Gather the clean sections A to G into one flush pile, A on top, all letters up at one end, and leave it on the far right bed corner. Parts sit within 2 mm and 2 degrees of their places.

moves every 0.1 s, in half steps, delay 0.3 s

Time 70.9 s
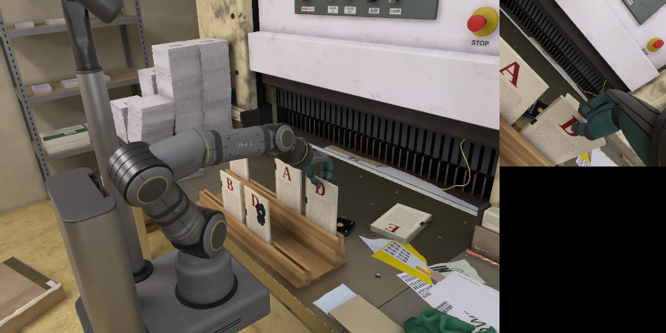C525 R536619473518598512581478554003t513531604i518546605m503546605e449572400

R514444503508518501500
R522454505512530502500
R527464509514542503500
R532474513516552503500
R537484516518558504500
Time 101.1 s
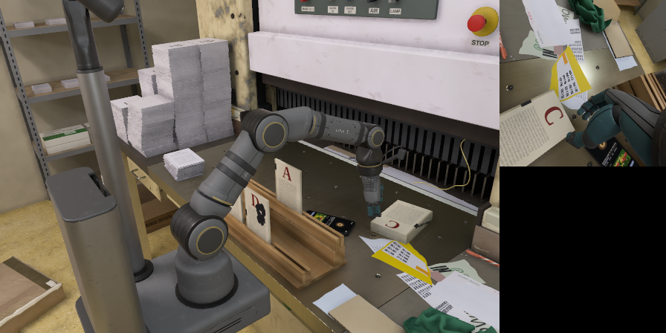C525 R579650493535583543468554422031t513517605i518560605m504560605e503578460

R401416520470436475500t500502500i500499500
R396418520472434476500
R394420522474432477500i500501500
R391422523474432477500i500501500
R389426522476432477500
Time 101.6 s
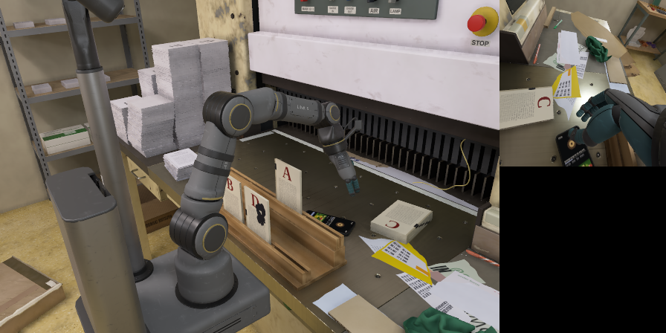C525 R561634496532586539509538408024t513521604i517557605m504557605e484565455

R389430522478430478500
R389436522477430480500
R389444522479430480500
R389452522478430482500
R389462522478430482500
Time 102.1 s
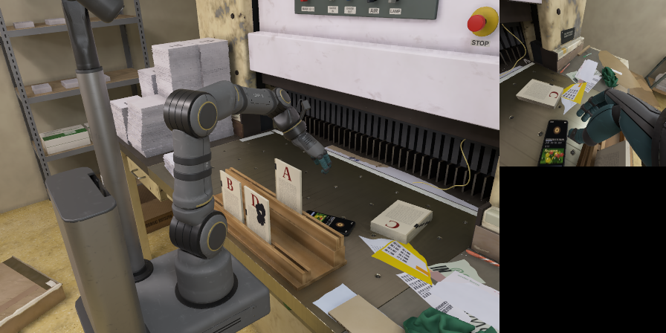C525 R539619501528588539556518419024t513521605i518558605m504557605e467559441

R390472520476428484500e459512434
R392484521476428484500
R394496522475428485500
R396506520473430485500
R401514520473430485500
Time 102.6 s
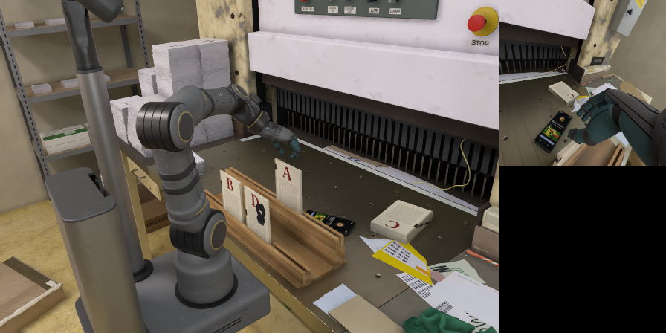C525 R517610505521590537588499453024t513521605i518558605m504557605e457560426

R405520519472432484500
R410526518471432486500
R414528518471436486500
R421530516471438486500
R428530514473444485500
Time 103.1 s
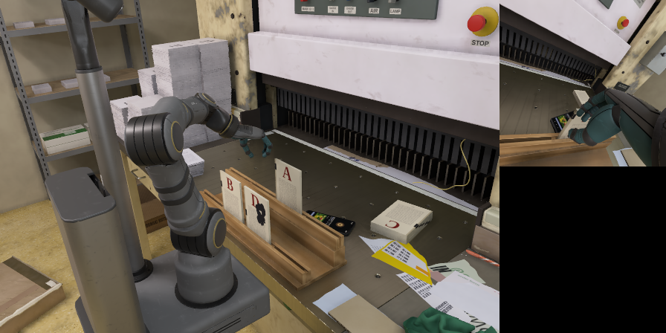C525 R496612509515594529599484500024t513521605i518558605m504557605e453563416

R437528513475450485500
R448526512478458489500
R459520510480466489500
R475514506487478494500
hold
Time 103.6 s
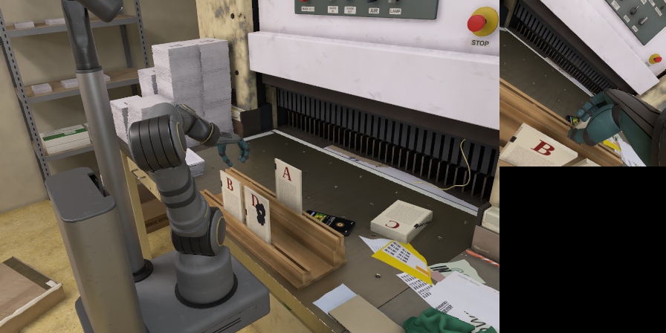C525 R481618512516597517588478542024t513521605i518558605m504557605e455564413

hold
hold
hold
hold
hold
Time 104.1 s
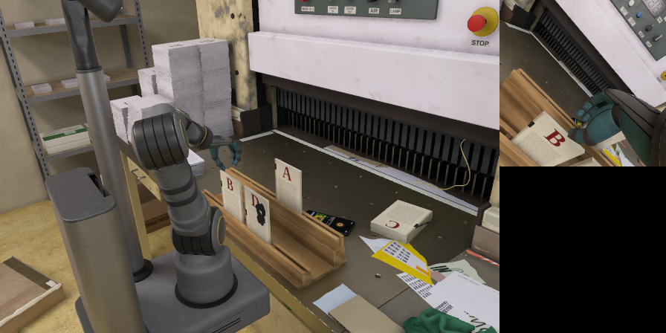C525 R476621513518598512582478554024t513521605i518558605m504557605e456563414

R504500499
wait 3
R504518501
R504538501498498499500
R504556499
R504560499t500503500i500498500m500498500
R504554499t500503499i500499500m500499500
R502542501t500507498i500496499m500498499
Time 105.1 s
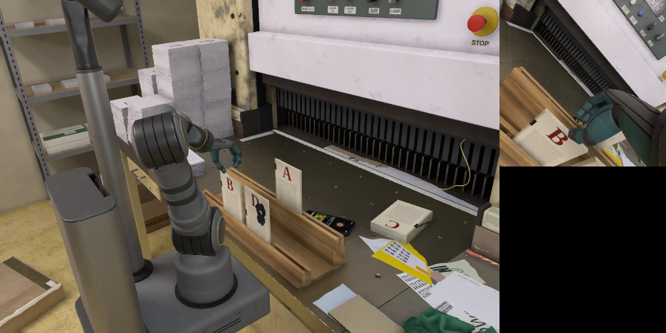C525 R477624513518598512581478554024t513521605i518558605m504557605e456563415

R502526501t499500500i500499500m500499500
Rt500502500i500498500
Rt501505499i500497499m500498500
Rt500500501i500499500m500499500
Rt500502501i500497501m500496501
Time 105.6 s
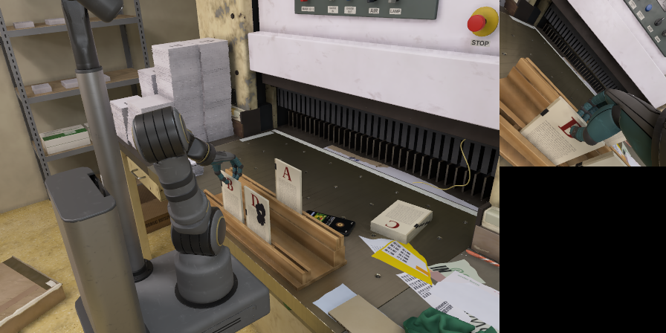C525 R477633513518598511581478555018t513525604i517555605m504555605e456562419

Rt500502501i500498501
Rt500504500i500496500m500495500
Rt500505500i500494500m500494500
Rt500505500m500494500
Rt500505500i500494500m500494500
